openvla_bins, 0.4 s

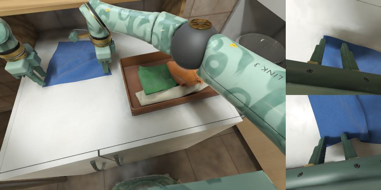R -159 -121 549, -13 52 84, -28 -84 47, 34. L -399 -66 516, 0 50 86, -22 -84 49, 34. Base. Head -8 60. Camera 440, 0 -50 -87

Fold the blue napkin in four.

128 135 135 128 121 116 79 130 132 139 128 129 130 79 128 128 128 128 128
